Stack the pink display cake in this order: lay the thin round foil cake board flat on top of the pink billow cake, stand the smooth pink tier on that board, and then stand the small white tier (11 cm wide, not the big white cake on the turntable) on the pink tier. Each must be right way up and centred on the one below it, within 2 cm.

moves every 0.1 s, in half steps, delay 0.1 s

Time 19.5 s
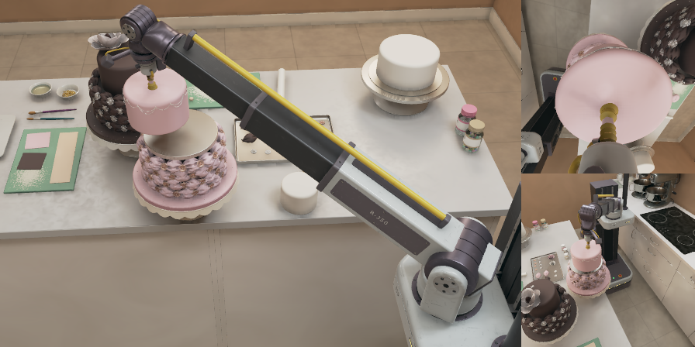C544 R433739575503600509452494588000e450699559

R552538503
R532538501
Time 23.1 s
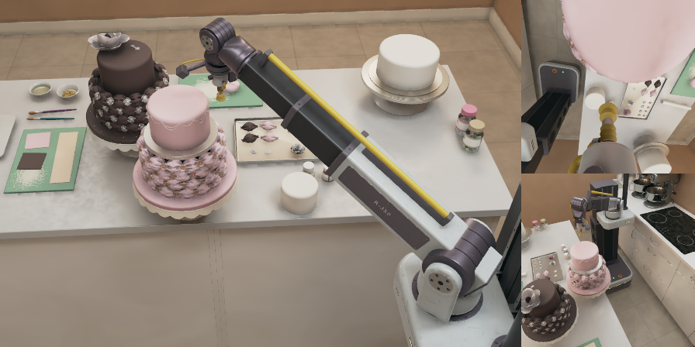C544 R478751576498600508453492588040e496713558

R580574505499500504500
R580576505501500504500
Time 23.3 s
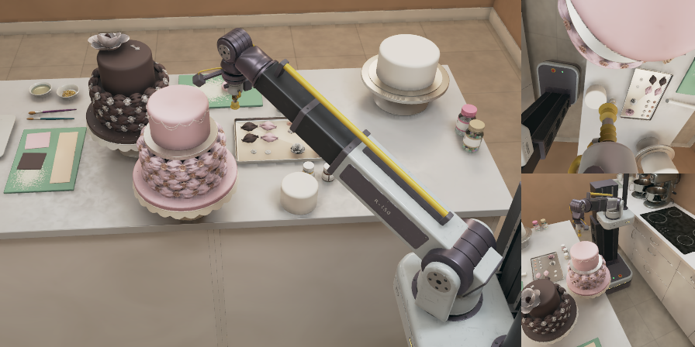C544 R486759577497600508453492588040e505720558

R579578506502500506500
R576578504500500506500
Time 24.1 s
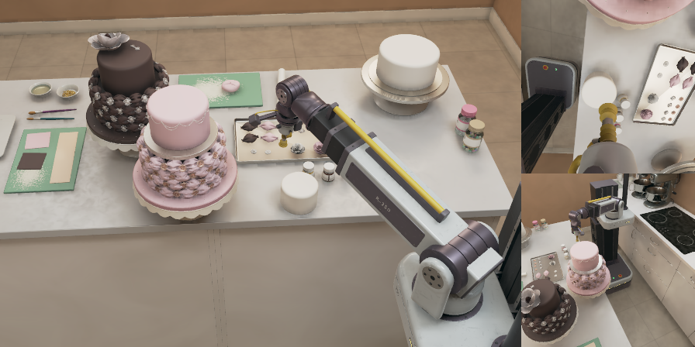C544 R516791578490599508453488588040e534747556

R550586503
R539578501
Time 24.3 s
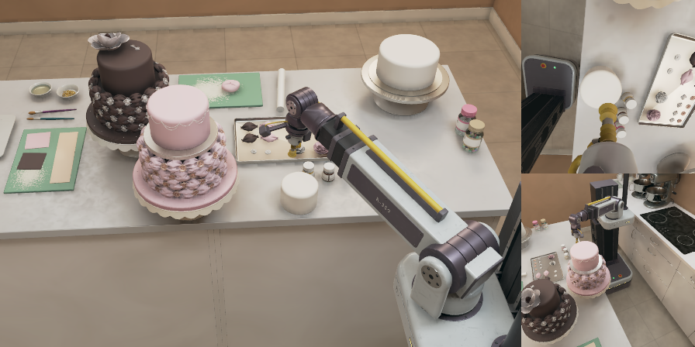C544 R523802579490599508453489588040e542758555

R523564500
R513550500
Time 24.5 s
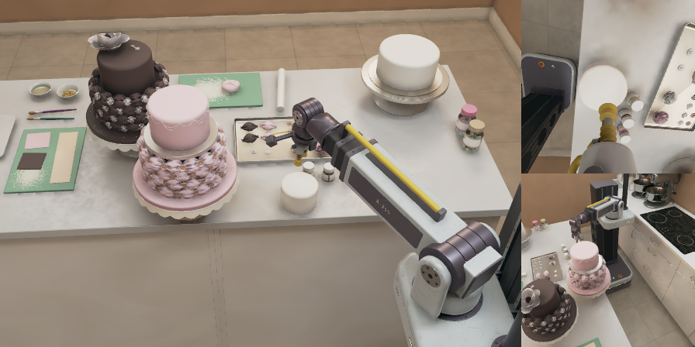C544 R525808578491599508453489587040e544762555

R504530501
R500514500
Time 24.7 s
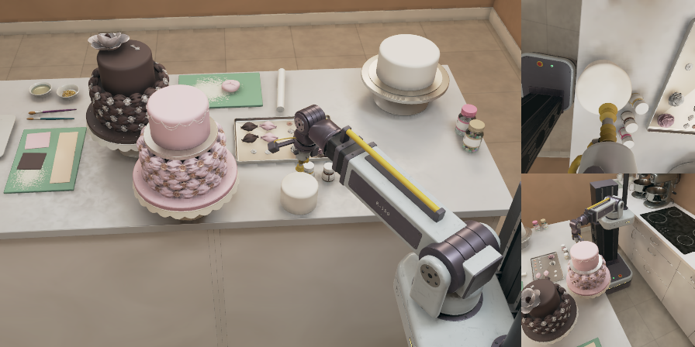C544 R526813578491599508453489588040e545766555

R500502500
hold
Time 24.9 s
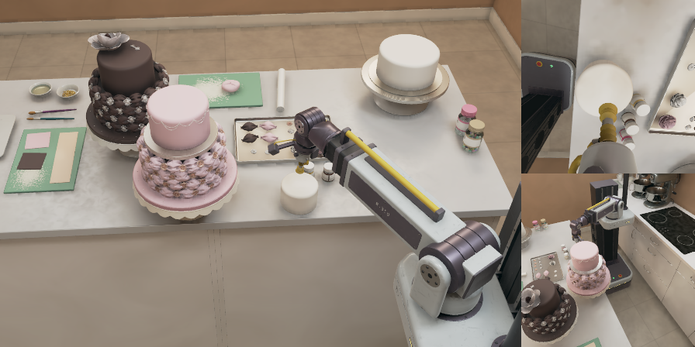C544 R527814579491599508453488587040e546768555

hold
R500526500500500500460
R501554502
R503558501
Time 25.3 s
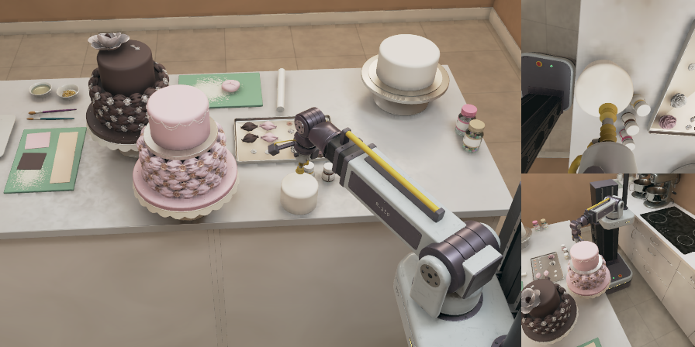C544 R527817579491599508453488587040e546772555

R502546499
R500530500
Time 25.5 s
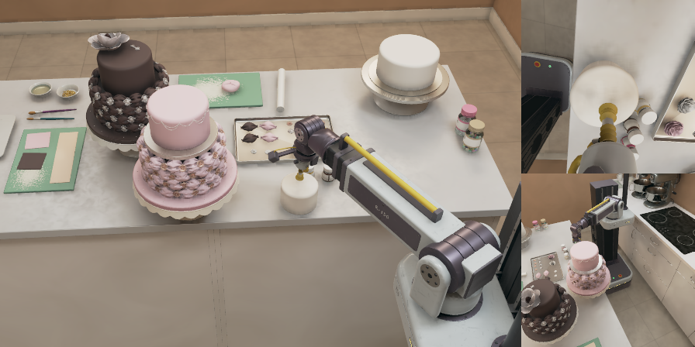C544 R527823579491599508453489588000e546776555

R500522500
R500510500
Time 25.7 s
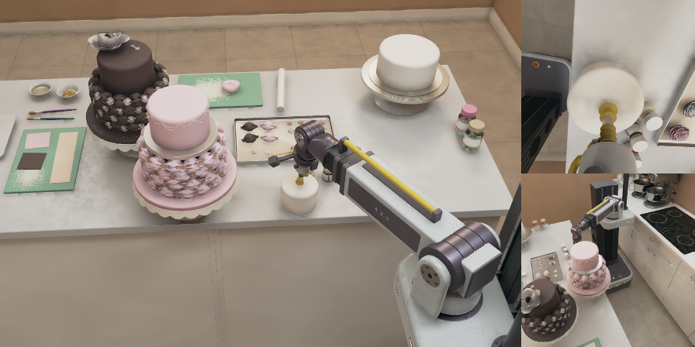C544 R527826579491599508453488587000e546777555

hold
R500502500
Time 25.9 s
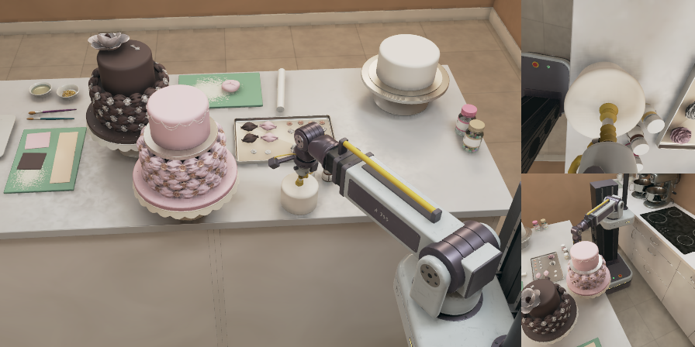C544 R527827579491599508453489587000e546778555

hold
hold
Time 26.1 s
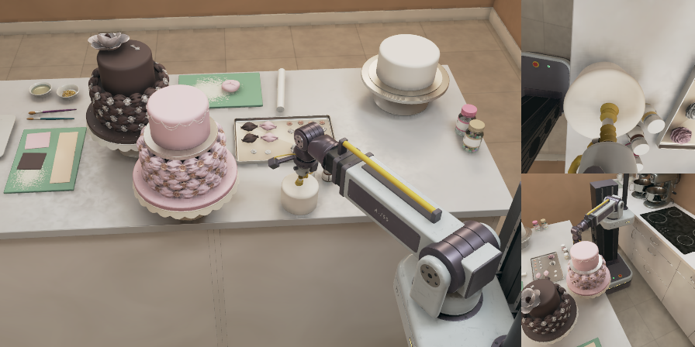C544 R527827579491599508453489587000e546778555

R499484498
R497466497
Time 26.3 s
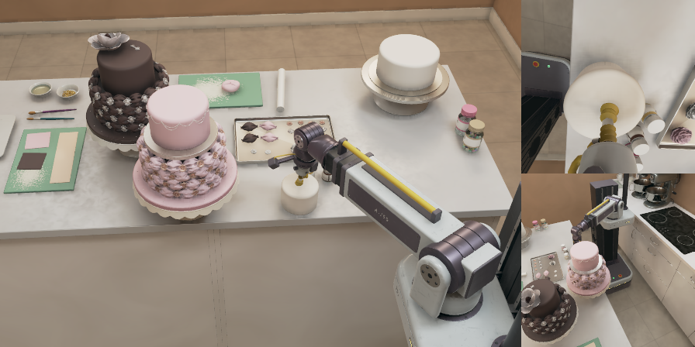C544 R527827579491599508453489588000e546777555

R490442491
R484426485
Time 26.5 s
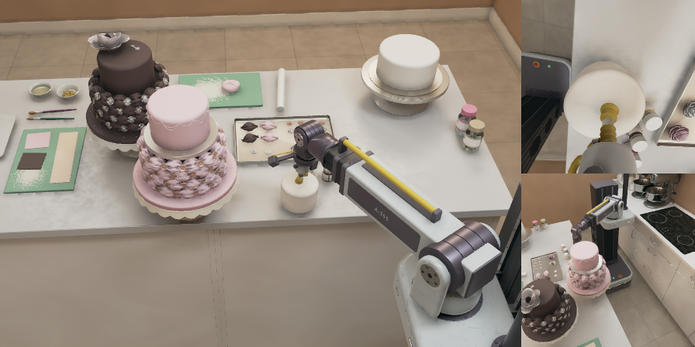C544 R526822578491599508453489588000e545773554

R472412474
R460406466
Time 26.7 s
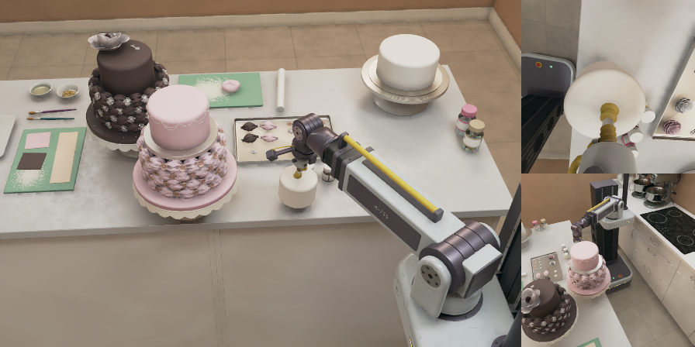C544 R525816577491599508453489587000e544770553

R450406456
R444410452
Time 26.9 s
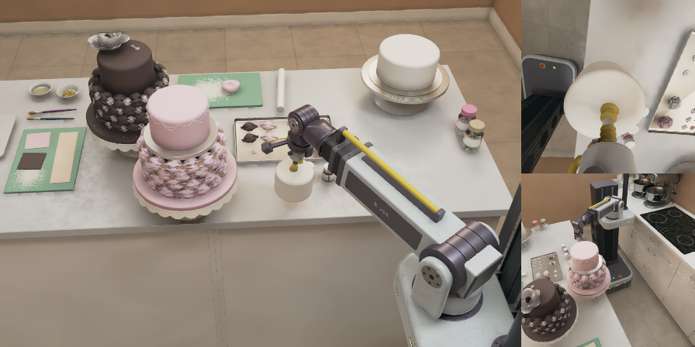C544 R521806573491599508453489588000e541762550

R441414449
R439420448
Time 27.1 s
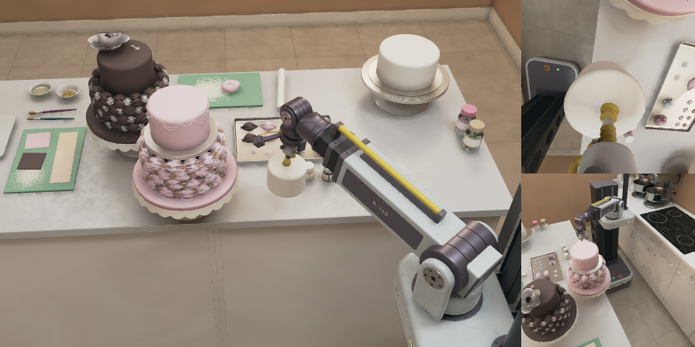C544 R513795567491599508453488587000e533750545

R436422447
R433422445
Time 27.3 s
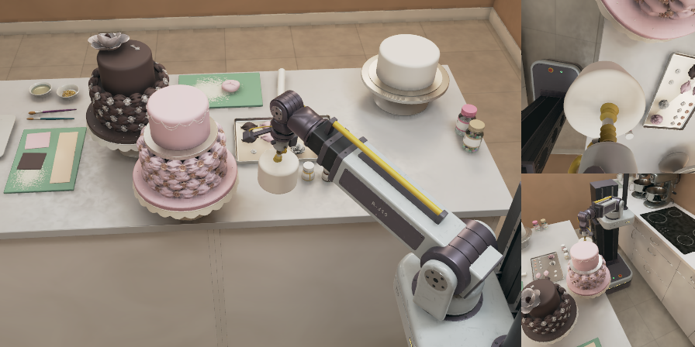C544 R507786562491599508453488587000e527743540

R432424446
R430426449
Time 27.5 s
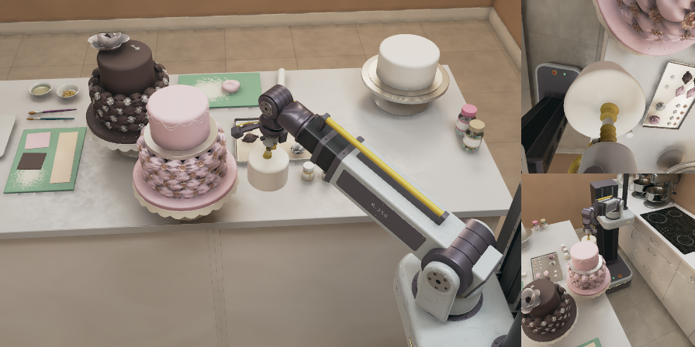C544 R502780557491599508453488588000e524740538

R429428449
R425428451
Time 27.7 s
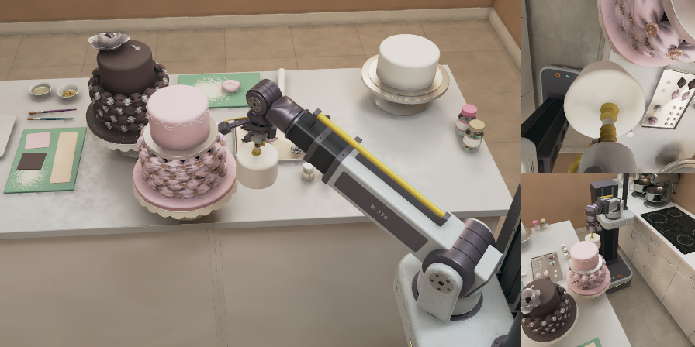C544 R494772552491599508453488588000e518733534

R422432456
R417434458
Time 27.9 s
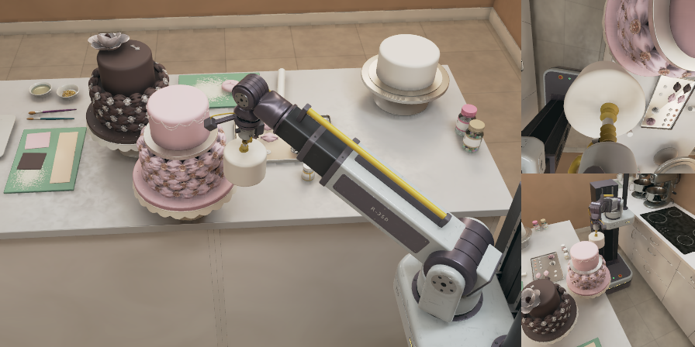C544 R486765547491599508453488588000e510727531

R412438462
R407440466
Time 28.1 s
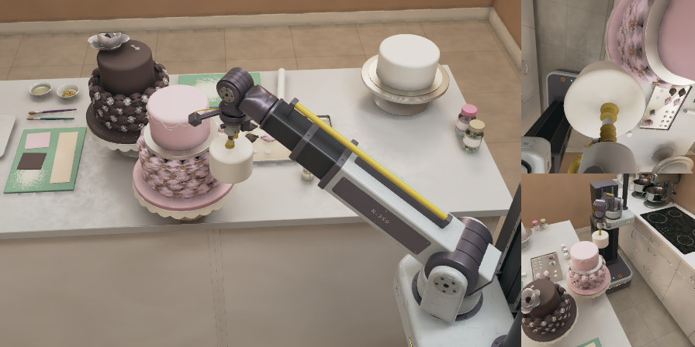C544 R475756541491599508453488588000e497717526

R405442473
R403444478
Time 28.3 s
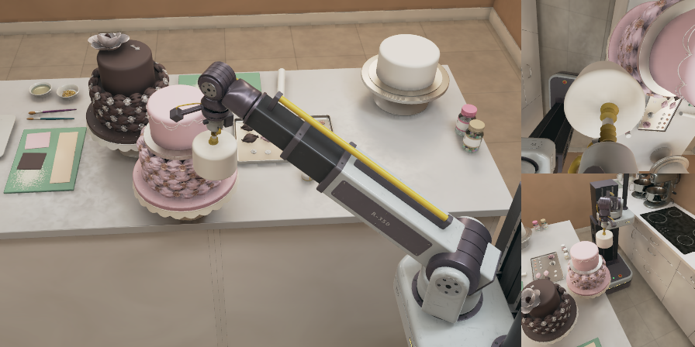C544 R468752539491599508453488587000e493714525

R401442485
R402442493
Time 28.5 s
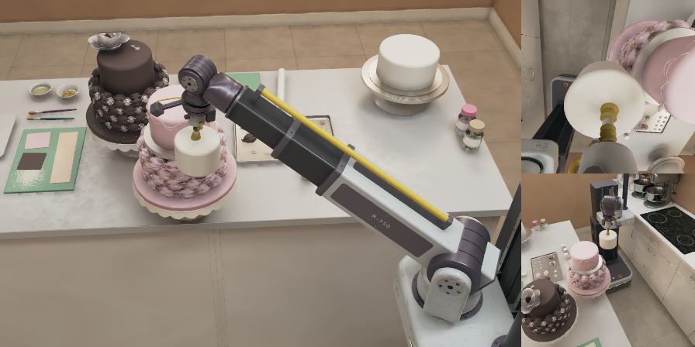C544 R458746536491599508453489587000e483709523

R407438508
R413434523
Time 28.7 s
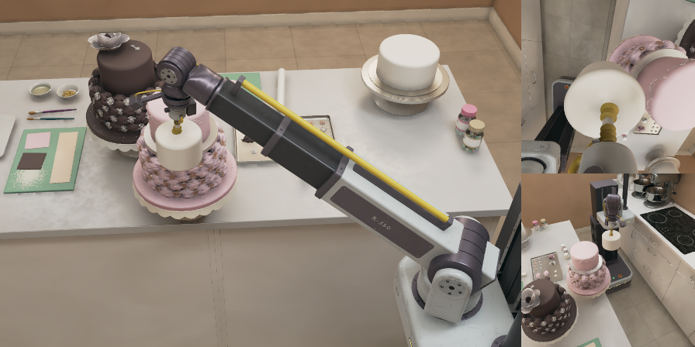C544 R445738536491599508453489587000e468700524

R432432548
R456434571
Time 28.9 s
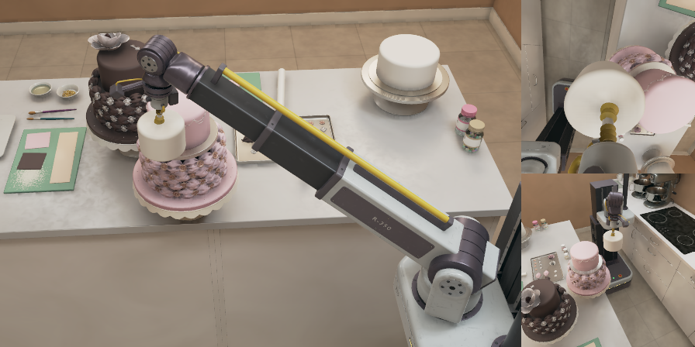C544 R438733537491599508453489587000e463696526

R486444592
R511458602500500500500
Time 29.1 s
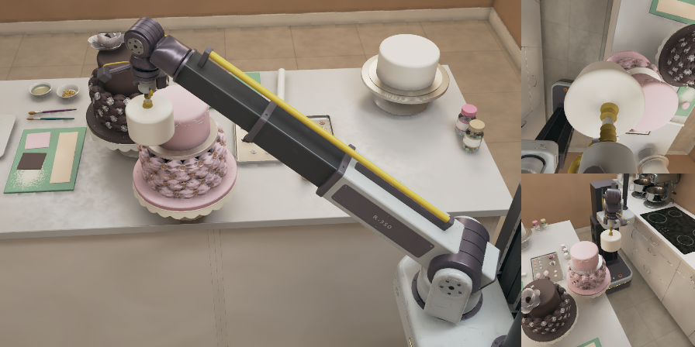C544 R433726545491599508453489588000e458690532

R532476605499500498500
R541492602
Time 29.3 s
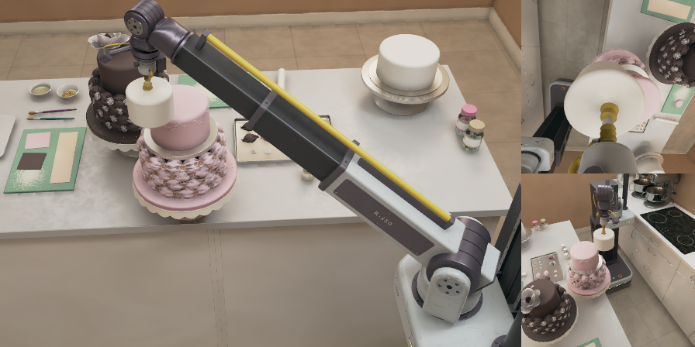C544 R434722555491599508453489588000e458685542

R540510588499500498500
R537522574499500498500
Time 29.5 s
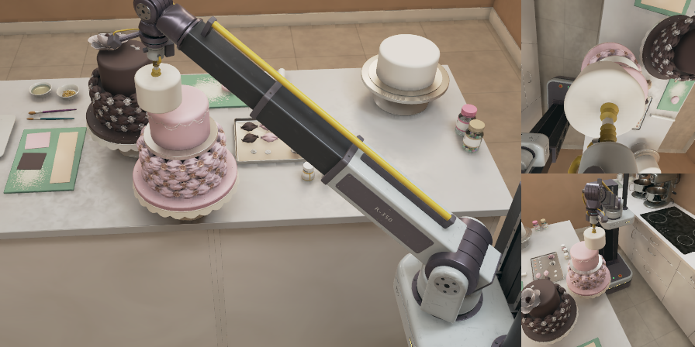C544 R439721568492599507453490588000e463685556

R527534552
R518538532
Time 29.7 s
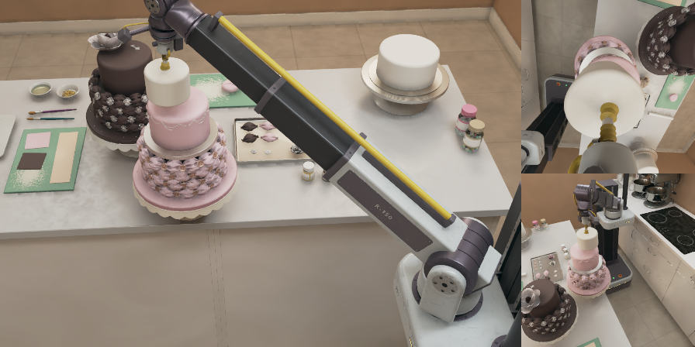C544 R442723574492599507453491588000e464686559

R509532514500500500500
R504524505
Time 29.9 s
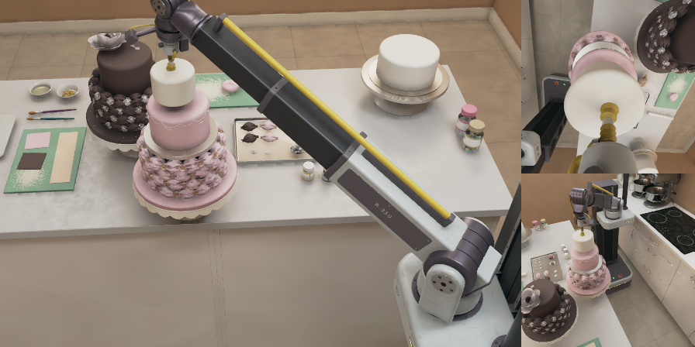C544 R444727578492599507453491588000e466690562

R501512502
hold
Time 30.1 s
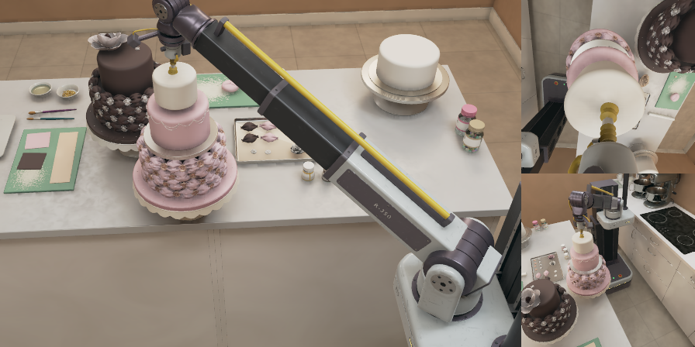C544 R444730579493600506453491588000e467693563

hold
hold
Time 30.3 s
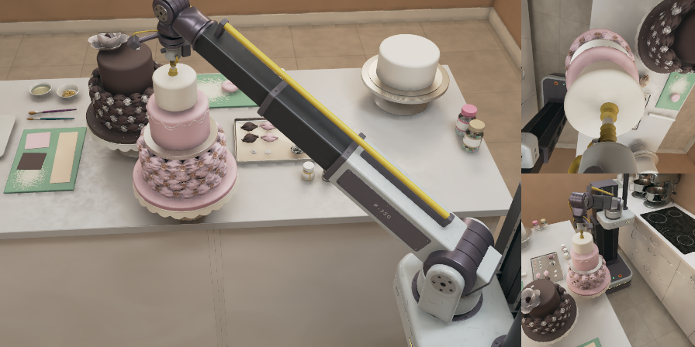C544 R444731579493600506453491588000e467693563

R500502500
R500508500
R502512499
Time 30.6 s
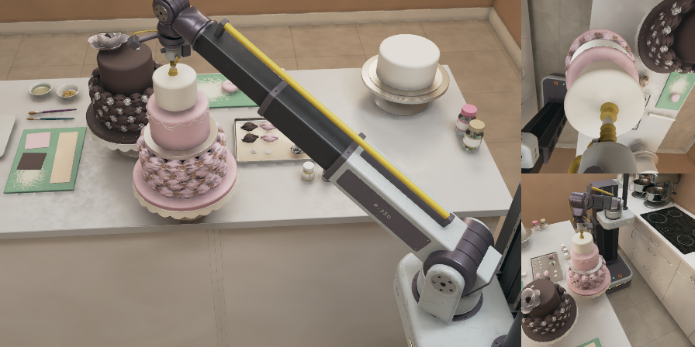C544 R444731579493600506453491588000e467694563

R502510499
R500510500
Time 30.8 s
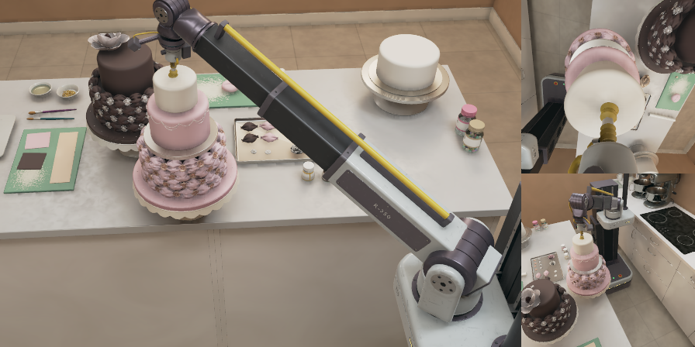C544 R445732579493600506453491588000e467695563

R500510500
R500498500
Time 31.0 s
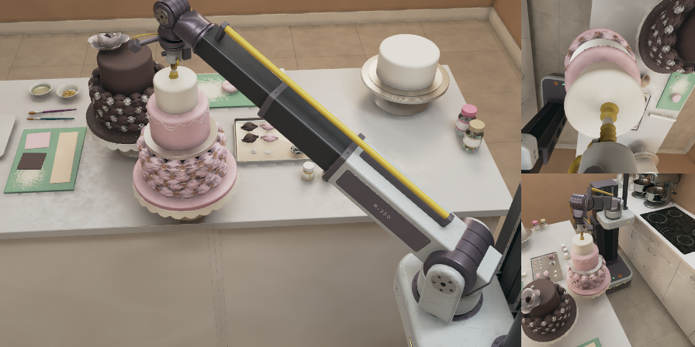C544 R445733578493600507453491588000e467696563

hold
hold
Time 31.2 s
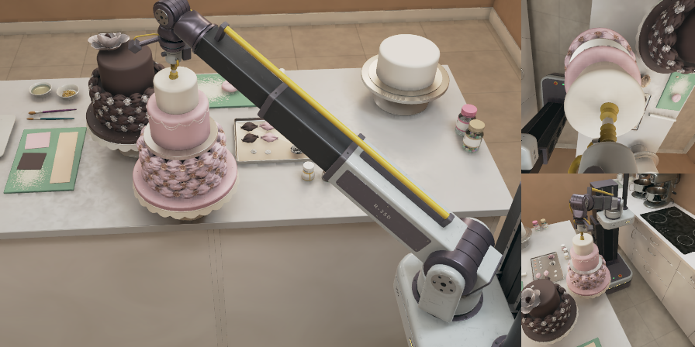C544 R445733578493600506453491588000e467695563

hold
hold
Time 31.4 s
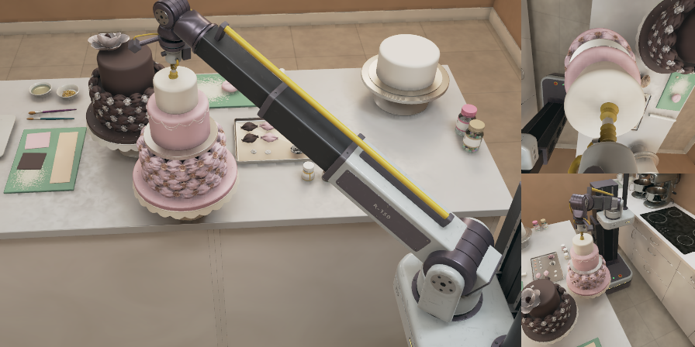C544 R445733578493600506453491588000e467695563

hold
R500500500500500500530
hold
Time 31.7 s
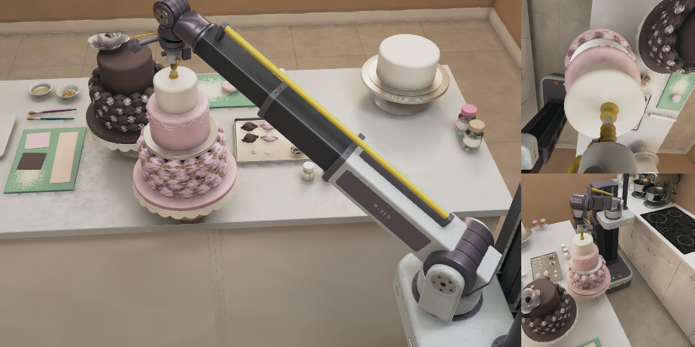C544 R445733578493600506453491588000e467695563

hold
hold
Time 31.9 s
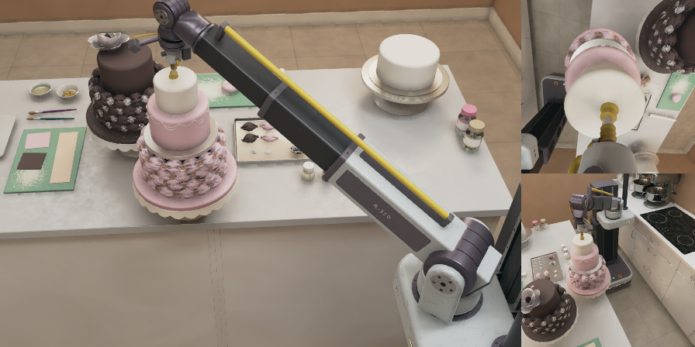C544 R445733578493600506453491588040e467695563

R500496500
R497482499
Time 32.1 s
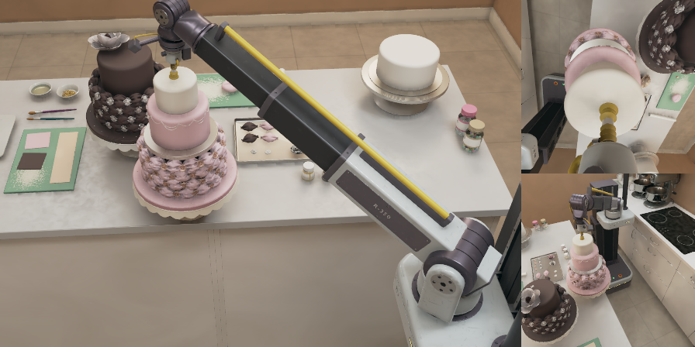C544 R445733578493600506453491588040e467695563

R495464491
R481446471
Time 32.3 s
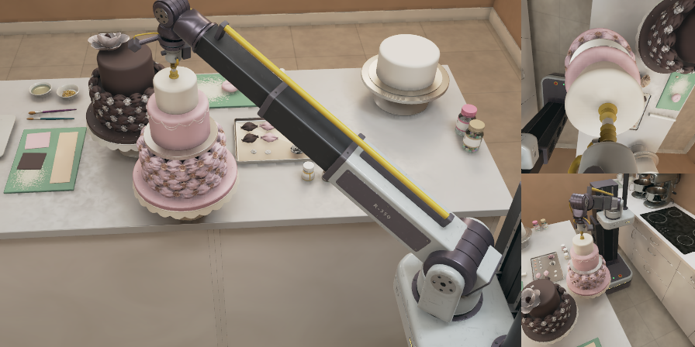C544 R444731578493600506453491588040e467694563

R466436448
R454446432
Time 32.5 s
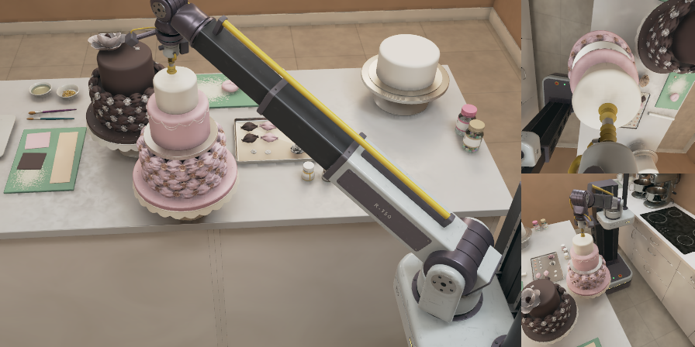C544 R443726576493600506453491588040e465689561

R449464423501500502500
R446478415
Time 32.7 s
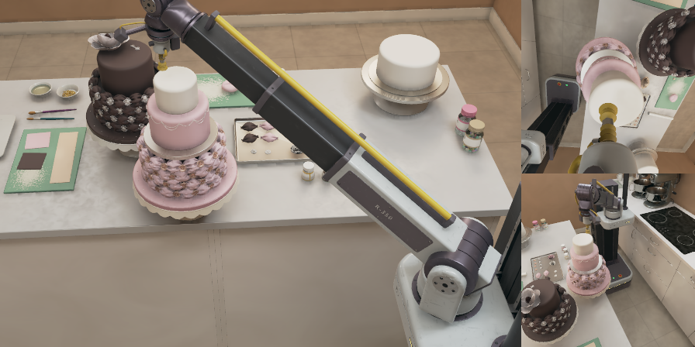C544 R437719567493600507453491588040e458682551

R446488415
R456494431
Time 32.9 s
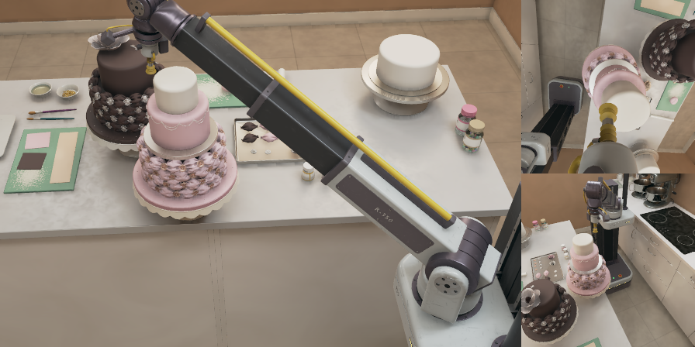C544 R431717558492599507453490588040e453681543

R467498450
R483498476
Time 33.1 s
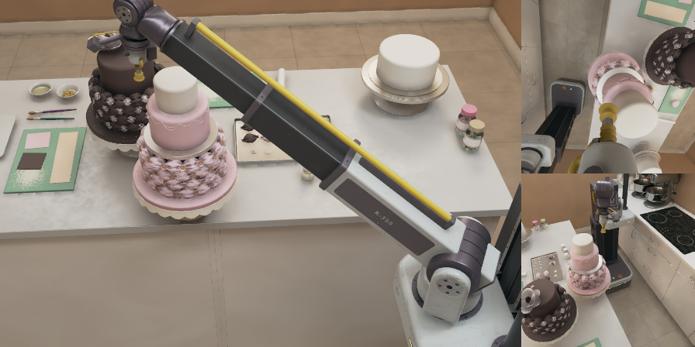C544 R427717553492599507453490588040e451681540

R495500491
hold
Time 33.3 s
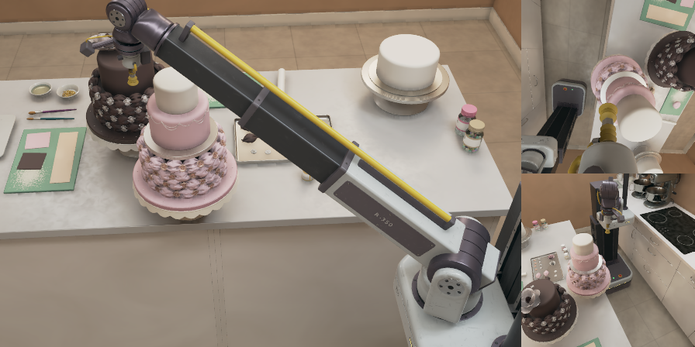C544 R425716550492599507453490588040e449680538

hold
hold
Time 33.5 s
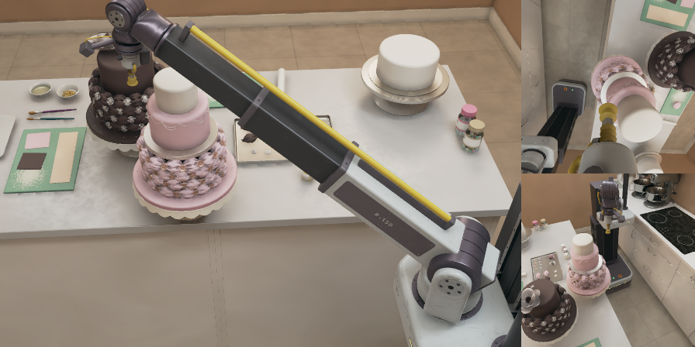C544 R425717549492599507453490588040e449680537

hold
hold
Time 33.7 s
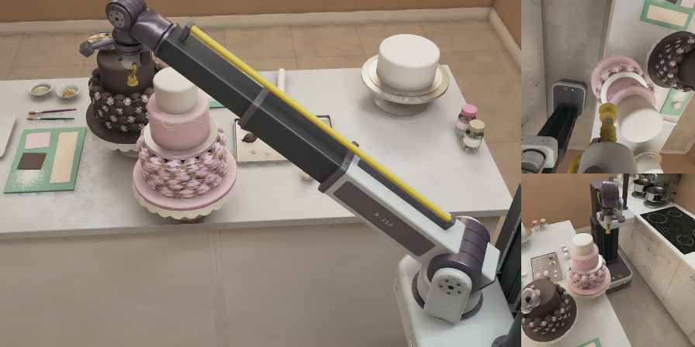C544 R425717549492599507453490588040e449681538

hold
hold
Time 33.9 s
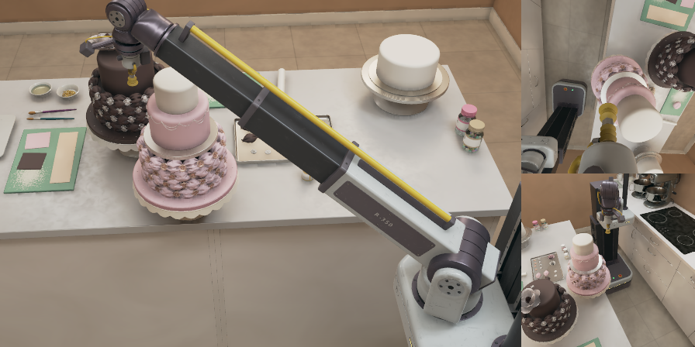C544 R425717549492599507453490588040e449681538

hold
hold
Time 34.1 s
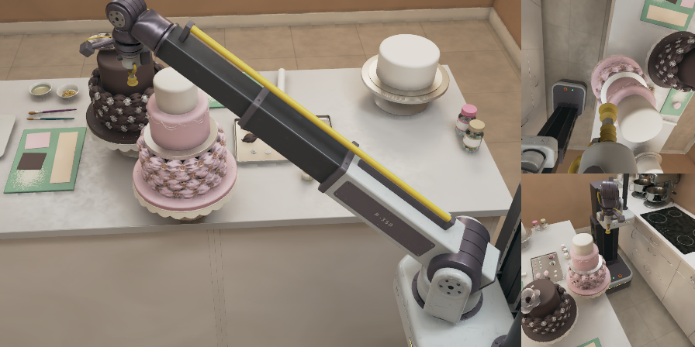C544 R425717549492599507453490588040e449681538

hold
hold
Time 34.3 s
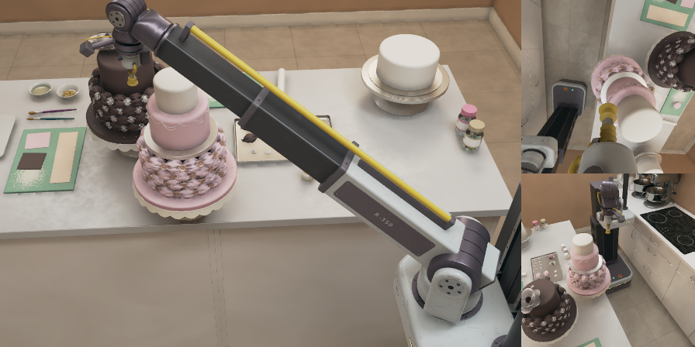C544 R425717549492599507453490588040e449681538

done
